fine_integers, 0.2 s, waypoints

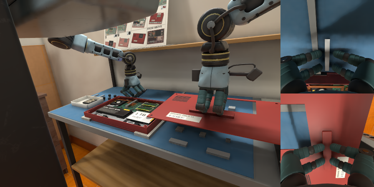R 287 -181 877, 0 1 -100, -100 0 0, 9, tips 19 -13 108, 19 13 109, -19 13 109, -19 -13 109. L 486 249 801, 0 0 -100, 1 -100 0, 21, tips 19 19 109, 19 -18 108, -19 -18 108, -19 19 108. Base. Camera -114 -250 1073, 76 57 -30, 57 -81 -11
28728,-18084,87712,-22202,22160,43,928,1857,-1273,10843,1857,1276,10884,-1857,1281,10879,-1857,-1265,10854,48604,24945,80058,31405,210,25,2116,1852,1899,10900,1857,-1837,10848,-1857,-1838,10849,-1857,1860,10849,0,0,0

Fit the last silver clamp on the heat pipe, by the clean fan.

28710,-18072,87778,-22210,22239,24,0,1857,232,9534,1857,-919,8692,-1857,-915,8383,-1857,938,8549,48615,24940,80033,31362,77,-36,106,1853,790,10904,1857,-840,10900,-1857,-841,10901,-1857,863,10902,86,8,6
